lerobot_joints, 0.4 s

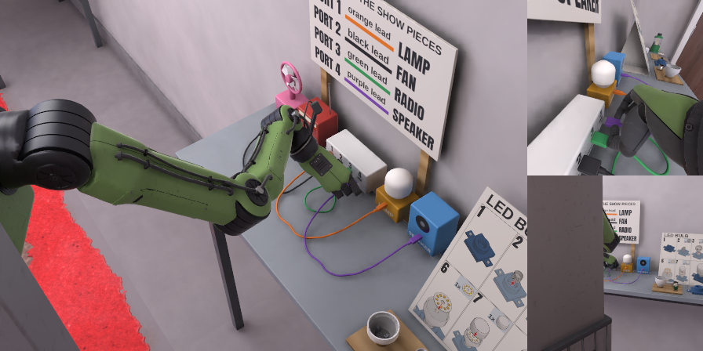R joints 7 43 67 -94 148, 345 -632 28, 20 -40 -89, -88 -47 1, 5, tips 17 32 106, 18 60 108, 7 45 63, -10 43 56. Torso joints 824. Base. Camera -597 -464 1127, 67 1 -74, -7 -99 -8
{"j1.pos": 7.4, "j2.pos": 42.7, "j3.pos": 67.0, "j4.pos": -94.4, "j5.pos": 147.5, "grip.pos": 5, "thumb_x.pos": 17.3, "thumb_y.pos": 32.5, "thumb_z.pos": 106.4, "index_x.pos": 18.3, "index_y.pos": 60.2, "index_z.pos": 108.2, "middle_x.pos": 6.6, "middle_y.pos": 44.7, "middle_z.pos": 62.8, "ring_x.pos": -9.9, "ring_y.pos": 43.3, "ring_z.pos": 55.9, "t1.pos": 823.6, "forward.pos": 0.0, "left.pos": 0.0, "turn_left.pos": 0.0}

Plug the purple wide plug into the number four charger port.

{"j1.pos": 8.3, "j2.pos": 42.7, "j3.pos": 65.4, "j4.pos": -93.8, "j5.pos": 146.6, "grip.pos": 0, "thumb_x.pos": 17.7, "thumb_y.pos": 38.4, "thumb_z.pos": 103.6, "index_x.pos": 19.6, "index_y.pos": 52.9, "index_z.pos": 104.2, "middle_x.pos": 6.6, "middle_y.pos": 44.7, "middle_z.pos": 62.7, "ring_x.pos": -9.9, "ring_y.pos": 43.4, "ring_z.pos": 55.9, "t1.pos": 823.5, "forward.pos": 0.0, "left.pos": 0.0, "turn_left.pos": 0.0}
